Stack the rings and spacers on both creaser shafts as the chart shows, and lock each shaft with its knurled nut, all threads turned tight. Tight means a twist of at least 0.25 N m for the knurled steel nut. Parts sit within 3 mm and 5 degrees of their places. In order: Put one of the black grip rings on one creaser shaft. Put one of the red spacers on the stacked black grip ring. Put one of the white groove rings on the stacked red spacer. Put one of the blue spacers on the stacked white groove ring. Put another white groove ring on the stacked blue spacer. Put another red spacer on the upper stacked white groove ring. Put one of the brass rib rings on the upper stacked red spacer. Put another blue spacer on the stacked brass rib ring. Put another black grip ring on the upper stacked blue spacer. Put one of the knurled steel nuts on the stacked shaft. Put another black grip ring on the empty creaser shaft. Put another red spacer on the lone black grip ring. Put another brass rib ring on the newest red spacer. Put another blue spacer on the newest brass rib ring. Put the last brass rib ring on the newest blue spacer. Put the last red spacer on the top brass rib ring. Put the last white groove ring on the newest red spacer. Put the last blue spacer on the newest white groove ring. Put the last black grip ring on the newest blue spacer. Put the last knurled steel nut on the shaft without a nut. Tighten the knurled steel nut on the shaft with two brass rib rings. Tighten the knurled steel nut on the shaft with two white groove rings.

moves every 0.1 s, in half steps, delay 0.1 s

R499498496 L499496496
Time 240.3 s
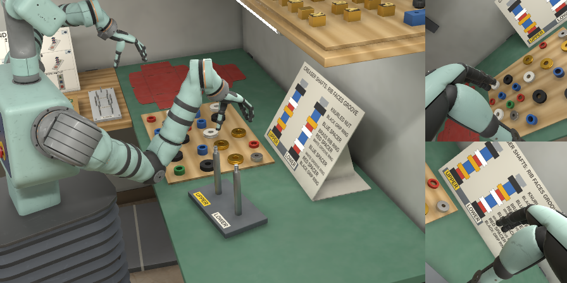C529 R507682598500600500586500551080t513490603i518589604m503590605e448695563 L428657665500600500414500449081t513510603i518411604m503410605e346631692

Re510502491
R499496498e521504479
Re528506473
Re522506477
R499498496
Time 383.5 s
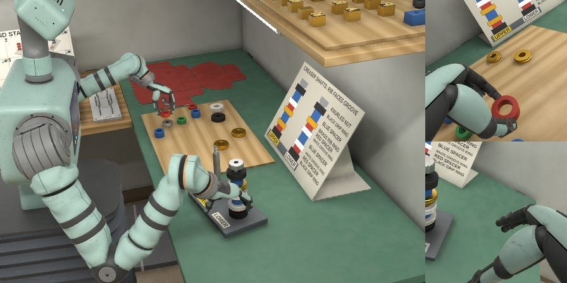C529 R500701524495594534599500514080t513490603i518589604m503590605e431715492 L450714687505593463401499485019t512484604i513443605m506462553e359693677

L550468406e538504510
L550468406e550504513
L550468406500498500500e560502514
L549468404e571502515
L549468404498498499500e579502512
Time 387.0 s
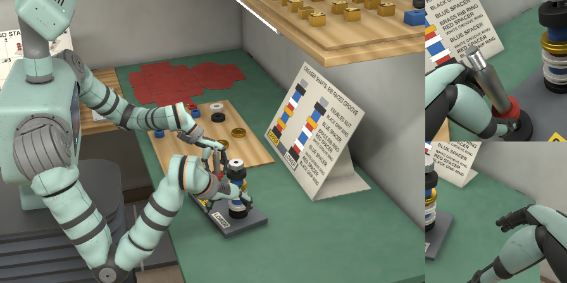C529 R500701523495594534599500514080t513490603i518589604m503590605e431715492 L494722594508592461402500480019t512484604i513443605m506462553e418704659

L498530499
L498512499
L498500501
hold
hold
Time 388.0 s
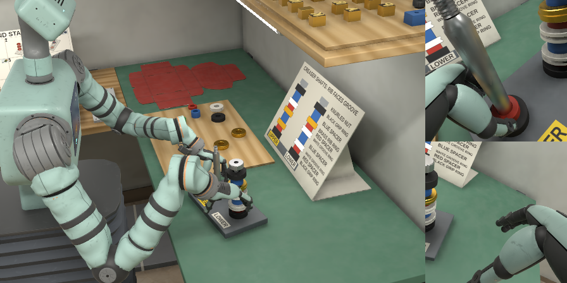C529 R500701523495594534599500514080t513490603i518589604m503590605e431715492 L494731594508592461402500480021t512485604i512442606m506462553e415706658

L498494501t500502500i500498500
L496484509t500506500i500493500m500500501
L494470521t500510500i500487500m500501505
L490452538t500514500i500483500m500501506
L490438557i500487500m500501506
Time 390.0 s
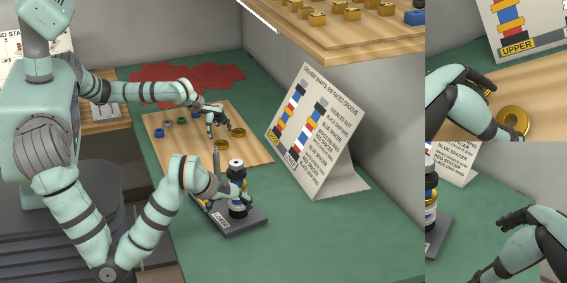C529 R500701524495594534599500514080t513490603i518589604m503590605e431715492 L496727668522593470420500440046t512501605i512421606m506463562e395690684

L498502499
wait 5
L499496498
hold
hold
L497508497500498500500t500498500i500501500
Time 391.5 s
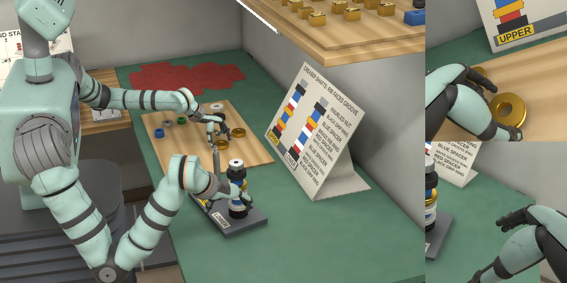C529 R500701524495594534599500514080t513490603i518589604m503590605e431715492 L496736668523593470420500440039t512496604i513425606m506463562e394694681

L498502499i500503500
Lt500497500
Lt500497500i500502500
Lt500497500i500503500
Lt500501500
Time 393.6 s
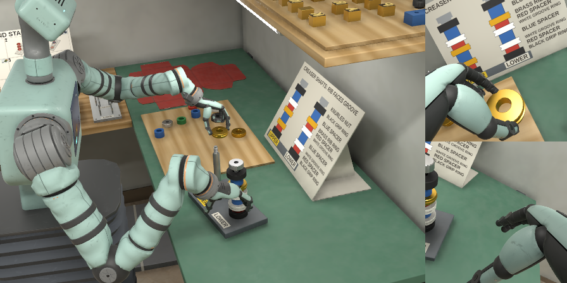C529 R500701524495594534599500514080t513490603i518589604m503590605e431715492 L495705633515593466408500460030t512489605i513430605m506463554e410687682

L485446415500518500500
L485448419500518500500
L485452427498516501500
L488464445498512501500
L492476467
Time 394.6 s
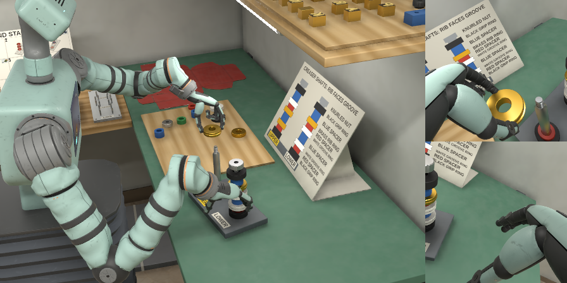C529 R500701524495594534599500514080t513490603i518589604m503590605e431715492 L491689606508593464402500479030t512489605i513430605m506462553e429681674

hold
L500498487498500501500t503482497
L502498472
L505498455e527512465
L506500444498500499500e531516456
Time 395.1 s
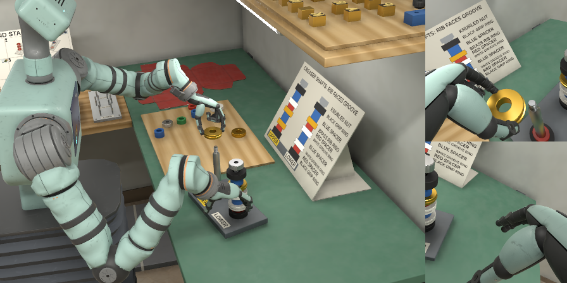C529 R500701524495594534599500514080t513490603i518589604m503590605e431715492 L491689601508593463402500479030t513489605i513430605m506462553e431682673

L505514455
L503528474
L500536492
L496542499
L496548501
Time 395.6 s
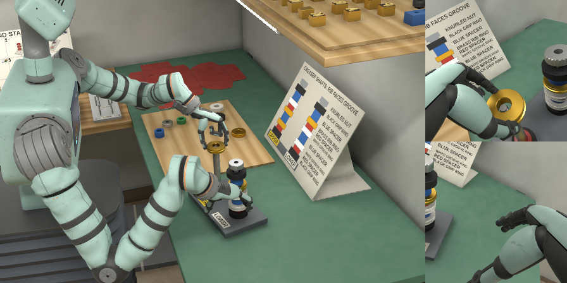C529 R500702523495594534599500514080t513490603i518589604m503590605e431715492 L493697593508592462402500479030t513489605i513430605m506462553e434687665

L498554501
L498566501
L498578499
L498580499
L498572499
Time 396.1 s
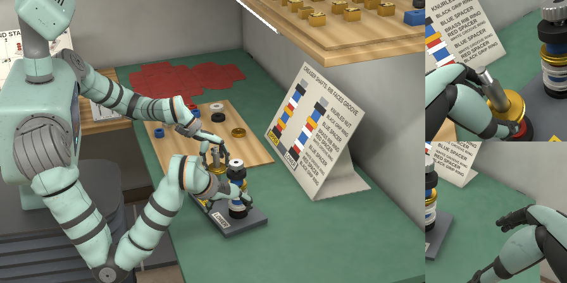C529 R500701524495594534599500514080t513490603i518589604m503590605e431715492 L493716593508592462402500479030t513489605i513431605m506462553e425696664

L496552499
L496530501
L498510501
L498500499
hold
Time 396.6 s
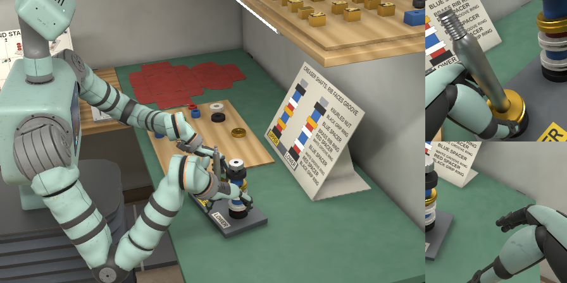C529 R500701523495594534599500514080t513490603i518589604m503590605e431715492 L493727593508592462402500479029t514488605i513431605m506462553e420700663

hold
L498498501t500491499i500509499
Lt499500500i500500501
Lt500501500i500499500
Lt500502500i500499500
Lt500502500i500499500
L498494501t500503500i500498500
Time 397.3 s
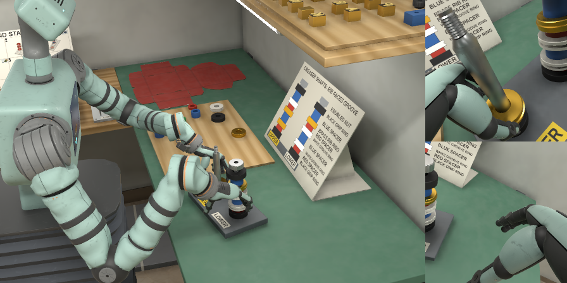C529 R500701523495594534599500514080t513490603i518589604m503590605e431715492 L493727593508592462402500479032t513490605i513428605m506462553e420700663

L496484509t500506500i500495500m500501503
L494472521i500497500m500501506
L487454541m500501506e495470541
L483440563m500500505
L474450581500494500500m500500504
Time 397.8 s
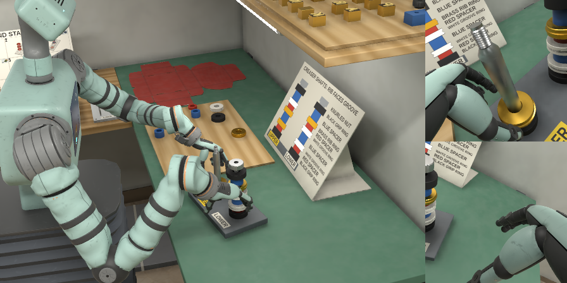C529 R500702523495594534599500514080t513490603i518589604m503590605e431715492 L491721598508592462402500479040t513496605i512425606m506464558e419697668

L466468591500486500500
L462486597500482500500t499500500
L458500600501478502500
L456508598502478501500
L456508598502478499500
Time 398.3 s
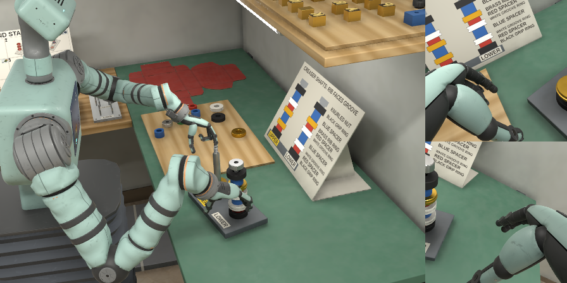C529 R500701524495594534599500514080t513490603i518589604m503590605e431715492 L483714624513592463406500466040t513497605i512425606m506464562e402687685

L455508596500478500500
L453508595501478502500
L448506594502478501500
L444506592502478501500
L440508588502478499500
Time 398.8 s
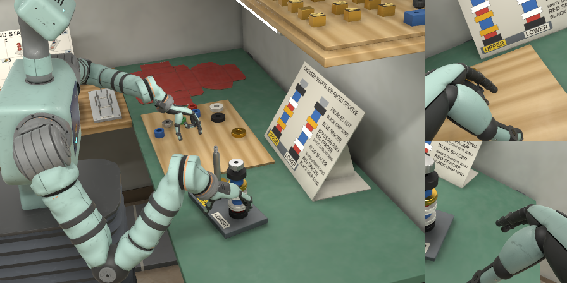C529 R500701524495594534599500514080t513490603i518589604m503590605e431715492 L470717651520592467415500447040t512497605i512425606m506464562e378672694

L438508587502478499500
L433508584502476501500
L431508585502476501500
L431508583502478501500e430464481
L434508580501478502500
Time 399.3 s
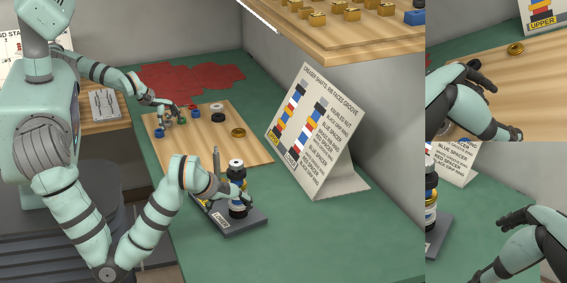C529 R500701524495594534599500514080t513490603i518589604m503590605e431715492 L453720676526592472428500431040t512497605i512425606m506464562e356658693

L443518567500480500500
L456528550502486499500
L473532529
L488530510
L496516501
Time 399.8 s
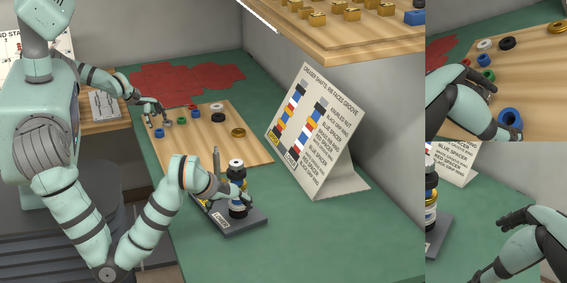C529 R499701524495594534599500514080t513490603i518589604m503590605e432715492 L440726692529593476438500422040t512497605i512425606m506464562e344657687

hold
hold
hold
L499504498500498500500t500496500i500504500
L501514498
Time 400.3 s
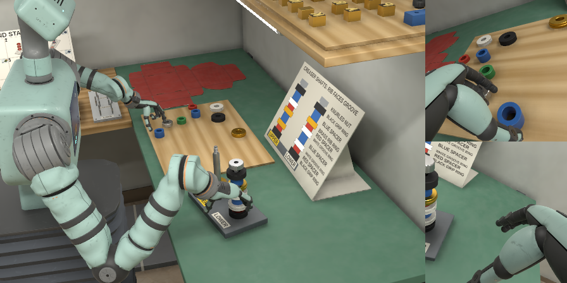C529 R500701524495594534599500514080t513490603i518589604m503590605e432715492 L440729693529593477438500421040t512497605i512425606m506464562e344659687

L501518498
L499520498t500497500i500504500
L498518499t500497500i500504500
L499512498t500497500i500504500
L498506499t500497500i500504500
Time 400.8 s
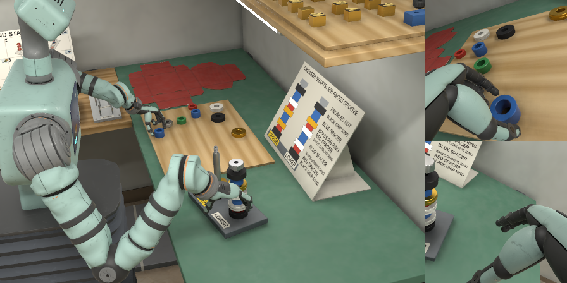C529 R500701524495594534599500514080t513490603i518589604m503590605e432715492 L440735693530593477439500421032t512492605i513431606m506464562e344665686

L498500499t500496500i500505500
Lt500496500i500505500
Lt500496500i500506500
Lt500496500i500506500
Lt500496500i500506500
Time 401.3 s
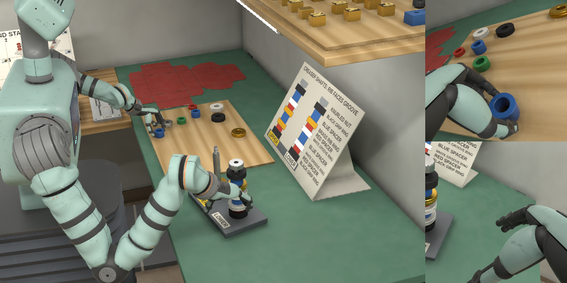C529 R500701524495594534599500514080t513490603i518589604m503590605e432715492 L440736693529593477439500421023t512487605i513438606m506464562e344666685

L499494498t500499500i500502500
Lt501495499i501506498
L498494499t501490498i501511497m500500498
L498494499t501485497i502514496m500500497
hold
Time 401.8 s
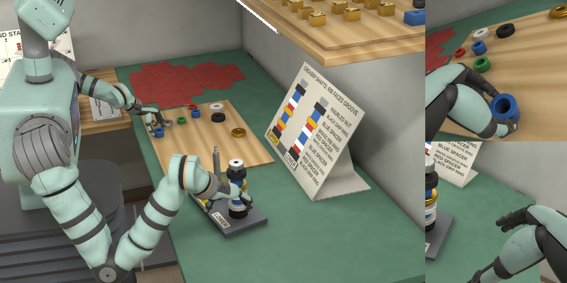C529 R500701524495594534599500514080t513490603i518589604m503590605e432715492 L440735693529593477439500421020t513485604i513442605m506464561e344665685

L499492496i502514497m500500497
L499480496m500500497
L501466496e501468510
L513450486500502500500m500500497
L527440471500506500500
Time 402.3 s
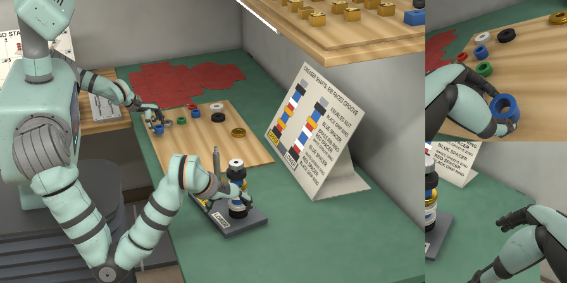C529 R500701524495594534599500514080t513490603i518589604m503590605e431715492 L441730692529593477439500421019t512485604i513442605m506463557e345662687

L544444452502510499500
L561454436502512499500m500500498
L569460430500514500500
L571462429498514501500
L569460430500514500500t502486497m500499499
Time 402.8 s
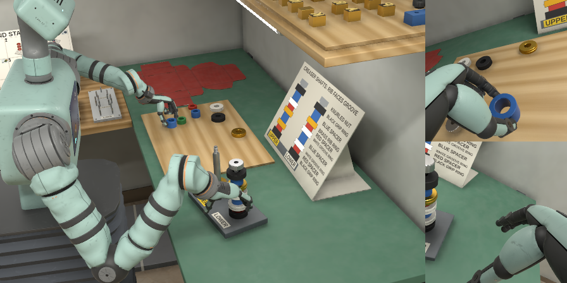C529 R500701524495594534599500514080t513490603i518589604m503590605e431715493 L456718677527593474431500428019t512485604i513442605m506463554e357659693

L568460428499514498500
L566460426498514499500
L563460425498516501500
L560460422500516500500
L555460417499514498500
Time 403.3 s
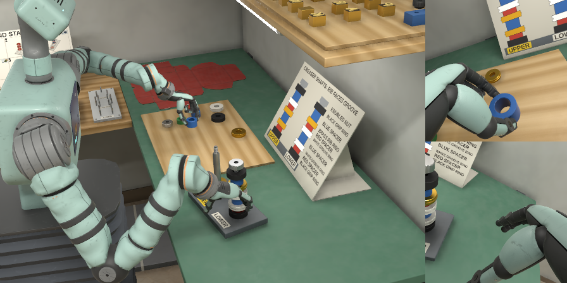C529 R500701524495594534599500514080t513490603i518589604m503590605e431715493 L475708657522593471422499438020t513484604i513442606m506462553e381665696

L549458413499514498500
L542458408499516498500
L535460406499516498500
L528460404498514501500
L519460403498514501500
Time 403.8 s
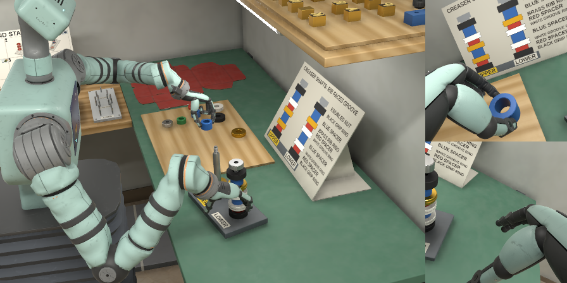C529 R500701524495594534599500514080t513490603i518589604m503590605e431715492 L487698632519593468414500450020t513484604i513442606m506462553e408674690

L513462402499514498500
L506466407499514498500
L501468416500512500500
L497476438498508501500
L496484459498506501500
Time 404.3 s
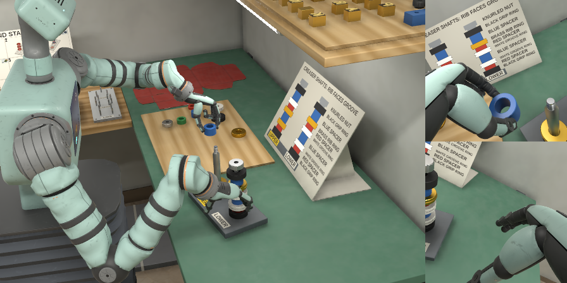C529 R500701523495594534599500514080t513490603i518589604m503590605e431715492 L490689607515593466408500460020t513484604i513442606m506462553e431674677

L496490480
hold
hold
hold
hold
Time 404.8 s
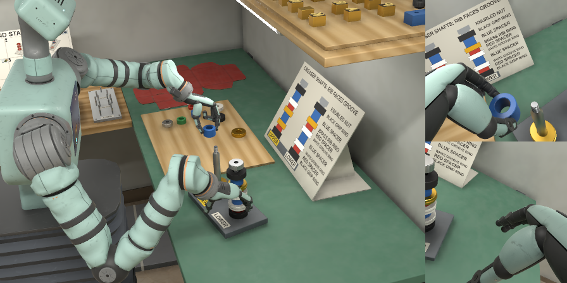C529 R500701524495594534599500514080t513490603i518589604m503590605e431715492 L489688603514593465407500462020t513484604i513442606m506462553e435674674

hold
L496498501
hold
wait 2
L504498486
L511498472
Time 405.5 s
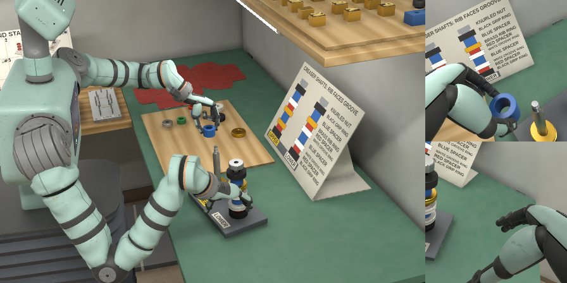C529 R500701524495594534599500514080t513490603i518589604m503590605e431715492 L489688603514593465408500462020t513484604i513442606m506462553e435674674

L515500460499500498500
L516508456498500499500
L509522468
L502536487
L499546496
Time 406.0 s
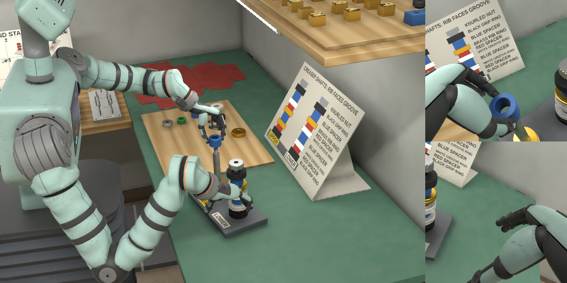C529 R500702523495594534599500514080t513490603i518589604m503590605e431715492 L494693593514592465407499462020t513484604i513442606m506462553e441676666

L496550501
L496560501
L498572499
L498578499
L498576501
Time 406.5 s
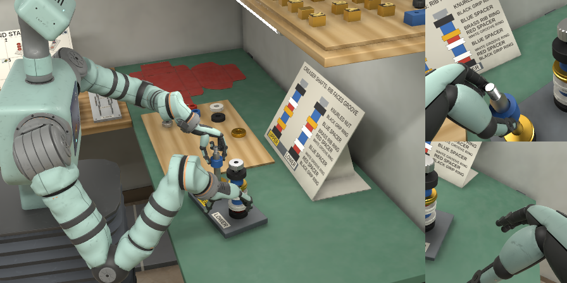C529 R500701524495594534599500514080t513490603i518589604m503590605e431715492 L494711593514592464407500462020t512484604i513442606m506462553e434686666

L498558501
L498534501
L498514499
hold
hold
